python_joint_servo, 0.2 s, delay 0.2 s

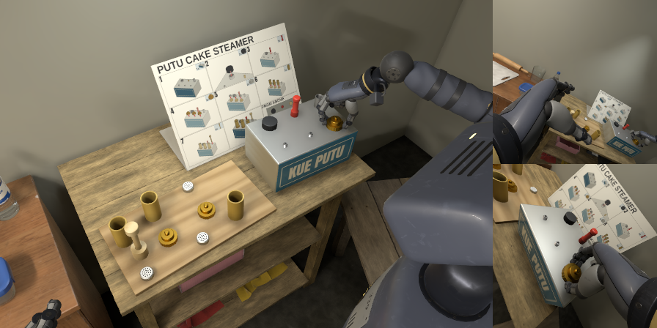R joints 123 108 -113 116 87 -65 -3, 405 -477 136, -1 0 -100, 98 22 -1, 38, tips 15 20 124, 24 73 125, 6 74 125, -9 40 61, -21 39 55. L joints 28 42 49 133 100 -97 73, 349 292 400, 22 -92 -32, -97 -18 -15, 96, tips 15 12 123, 21 -106 124, 4 -106 125, -13 -107 122, -28 -104 102. Torso joints 623. Camera 133 315 859, 38 -54 -75, -80 -59 2
right.servo_j([2.146, 1.882, -1.978, 2.022, 1.518, -1.135, -0.059])
right.gripper.move(0.038)
right.move_thumb(0.015, 0.020, 0.124)
right.move_index(0.024, 0.073, 0.125)
right.move_middle(0.006, 0.074, 0.125)
right.move_ring(-0.009, 0.040, 0.061)
right.move_little(-0.021, 0.039, 0.055)
left.servo_j([0.487, 0.738, 0.848, 2.328, 1.750, -1.685, 1.281])
left.gripper.move(0.096)
left.move_thumb(0.015, 0.012, 0.123)
left.move_index(0.021, -0.106, 0.124)
left.move_middle(0.004, -0.106, 0.125)
left.move_ring(-0.013, -0.107, 0.122)
left.move_little(-0.028, -0.104, 0.102)
torso.move(0.623)

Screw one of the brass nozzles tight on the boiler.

right.servo_j([2.098, 1.795, -1.994, 2.232, 0.989, -1.381, 1.047])
right.gripper.move(0.024)
right.move_thumb(0.017, 0.036, 0.121)
right.move_index(0.023, 0.064, 0.123)
right.move_middle(0.006, 0.063, 0.122)
right.move_ring(-0.010, 0.041, 0.057)
right.move_little(-0.021, 0.040, 0.052)
left.servo_j([0.485, 0.736, 0.851, 2.328, 1.750, -1.686, 1.278])
